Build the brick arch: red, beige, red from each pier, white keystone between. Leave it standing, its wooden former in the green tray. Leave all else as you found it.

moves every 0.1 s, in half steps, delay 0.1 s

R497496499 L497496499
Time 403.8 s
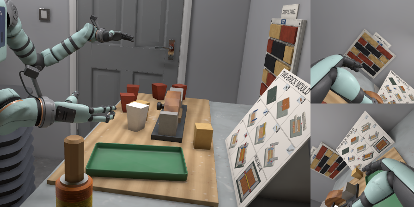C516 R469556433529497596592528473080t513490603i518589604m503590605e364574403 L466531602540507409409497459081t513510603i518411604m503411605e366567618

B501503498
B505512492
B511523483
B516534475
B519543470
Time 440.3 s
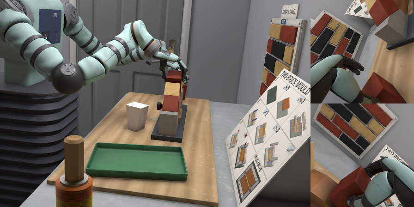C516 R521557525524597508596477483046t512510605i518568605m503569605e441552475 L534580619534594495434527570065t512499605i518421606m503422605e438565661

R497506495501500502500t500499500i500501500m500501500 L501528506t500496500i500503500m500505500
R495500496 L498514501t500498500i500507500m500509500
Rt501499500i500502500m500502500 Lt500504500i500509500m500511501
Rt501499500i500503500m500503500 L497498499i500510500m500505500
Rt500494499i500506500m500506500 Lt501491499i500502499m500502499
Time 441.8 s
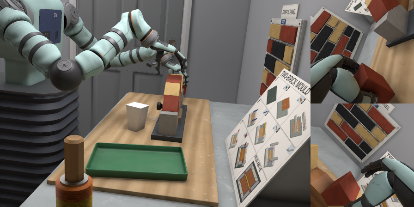C516 R516549522521597508598479500074t513496604i518582606m503583605e441548469 L534579618534594496432527568045t513491605i518433605m503433605e439565660

R464492488491466496500 L486428410490478507500t500478497i500510499m500508499e538498448
R463498490491464496500 L486432406490476507500t500479497e541498440
R463504490491464496500 L484434406489476506500t500477496i500511498
R463506490491466496500 L484436406489476506500t501475495i499513498m501510498
R461510491493466495500 L484436406489476506500t502469493i499517497m501512497
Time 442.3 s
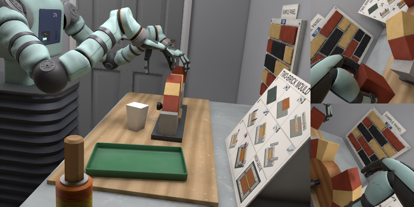C516 R507548519523597506591476534074t513496604i518582606m503583605e433548460 L531560595529596495418527550046t513492605i518433605m503433605e450563647

R461516491494464494500 L484434406488478504500t502466491i499519496m500513497
R461522491494464494500 L482436407488478504500t502465491
R461526491492466493500 L482436407488476504500t502466491
R461528491494466492500 L483446405488476504500t502467492e526468409
R461532491495464491500 L482468403488476502500t502469493i500517497m501512497e523462433
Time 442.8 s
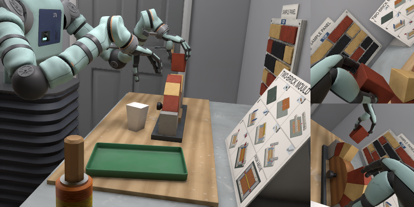C516 R497554516527596508573474564074t513496604i518582606m503583605e422551452 L528544569526596491408527527045t512491605i517433605m503433605e460557623

R464536492495464491500e458526493 L485498413488478502500t501472494i500515498m501511498e522464468
R467542493495468491500e458526497 L490542442491486500500t501473495i500514498m501510498e512482505
R475546495496474493500e464524501 L492568472496494500500t501475495i500513498m500510498e496508518
R487540498496484497500e478520505 L496558493
R497528499 L498538501498500501500t501476496
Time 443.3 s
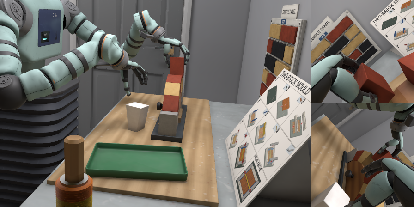C516 R488565513532594513548472583074t513496604i518582606m503583605e410557450 L525549549526596488404528510046t512491605i518433605m504433605e464552616

R500512500500498500500 L497516504t501475496
Lt501474495
Lt502472494i499514497
Lt502470493i499516497m500511497
Lt502469493m500512497
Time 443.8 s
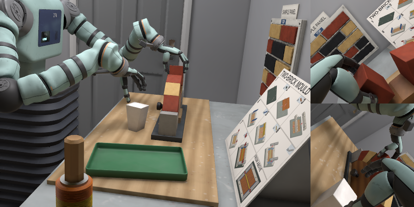C516 R488569513532594514545472585074t513496604i518582606m503583605e408559451 L525554549526596487404527510046t512492605i518433605m503433605e462554617

Li500517497
R497496504 L498494505
Li500516497
R497496504
hold
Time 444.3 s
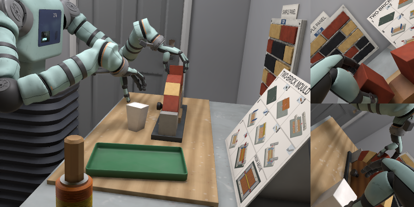C516 R488569513532594514545472585074t513496604i518582606m503583605e408559451 L525554549526596487404527510046t512492605i518434605m503433605e462554617

hold
R500514500t500502500m500499500 L498504501499500503500t502470493m501511497
R504530498t500506500i500496500m500495500 L497512499498500505500
R507544496498500501500t500505500 L498518496499500507500
R507552496t500506500i500494500m500493500 L498520496499500507500t502478496i500511498m500508498
R505544497t500509500i500491500m500490500 L497514499t500492500i500504500m500503500
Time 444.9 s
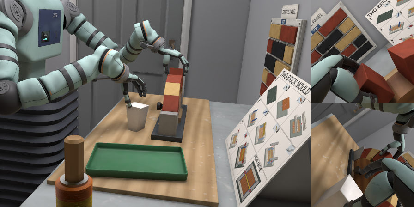C516 R490576512531594513545473585066t513501604i518579606m503579605e407562452 L525558549522597487403524510046t512491605i518434605m504433605e462555617

R504530498t500513500i500489500m500488500 L497508504t500501500i500499500m500499500
R502514499i500490500m500490500 Lt500501500i500499500m500499500
R498502501t500499500i500501500m501500500 Lt500501500i500498500m500498500
Rt501512499i500493499m501495499 Lt500501500i500498500m500498500
Rt502526495i499483497m500490497 Lt500505500i500494500m500495500
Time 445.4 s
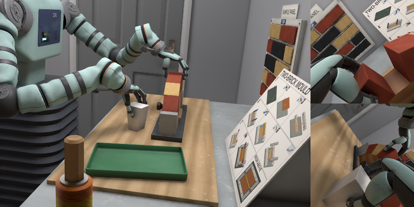C516 R491583512531594513545473585049t512508604i518571606m503570606e405565455 L525560549521597486403522510050t512494605i518432605m504431605e461555617

Rt504536490i499476495m500485497 Lt500505500i500492500m500493500
Rm500486497 Lt500503500
Rt504536489i500475495m500484497
L497498499
Ri499476495 Lt501499500
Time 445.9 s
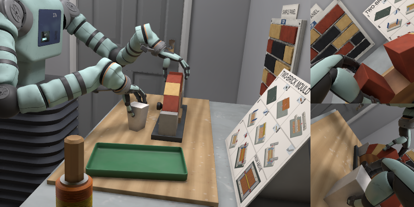C516 R491583512531594513545473585045t513511604i518569605m503570605e405565455 L525560549521597486403522510062t512499605i518423605m504424605e461555617

Rt503533491i499477496m501485497
Rt503530492i499479496m501486497
Rt502528493i500481497m501487497
R497490499t502525495i500483498m500488498 L499488503t500506500i500494500m500494500
R497474499t502524495 L500470504
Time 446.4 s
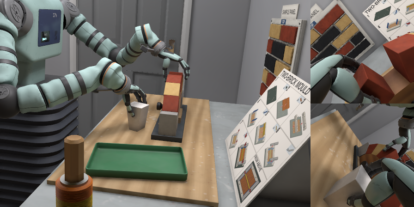C516 R491583512531594513545473585045t513511605i518569605m504569605e405565455 L525560548521597486403522510062t513498605i518423605m504424605e461555617

R499448503500504500500t502524495i499485498m500489498e517484493 L492454515502504499500m500495500
R498420510499508498500i499486498m500491498e527474490 L479442534505514497500
R497404520499514498500i499487498e535468488 L470446550507524496500
R497404529500524500500t501526495i500486498m500491498 L461464559511530494500
R500416534500532500500t501527494i500485498m500490498 L458484561512534493500
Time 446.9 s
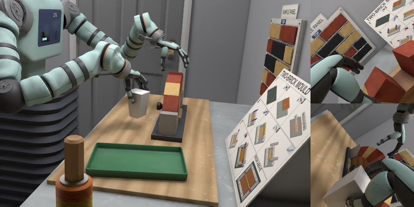C516 R491568513532594511550473582046t514509605i518568605m503568605e410559452 L521549554521597487405523520074t513504605i518417605m503418605e463554621

R500428534500536500500 L458498561512534493500
R502438533502536499500e552482522 L457510559511534494500
R506444533502536499500t500528494 L456518557510536493500
R513446534500536500500 L454526558509536491500
R520446533500536500500 L455534560509534491500
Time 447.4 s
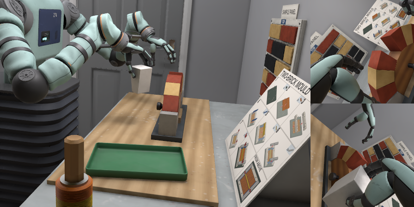C516 R492550521534594500574473561046t514510605i518568605m503568605e424552455 L510550570525596490419526552074t513504605i518417605m503417605e457558641

R526448532500536500500 L454538558509534491500
R534448530500536500500 L455542556509534491500
R542448528502536499500e566464560 L464536547505528493500
R548450527501534497500 L473526535503520494500
R556452525499534498500 L483516518503512496500
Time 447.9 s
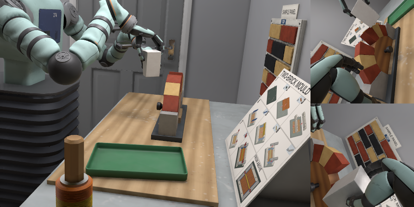C516 R501537529532594488591474532046t513510605i518568605m503568605e443542468 L499560585531594489441528576074t513504605i518417605m503417605e440563662

R562456523500536500500
R562474523502536499500
R561496522501534497500 L497498499
R550526517499528498500
R527558508500518500500
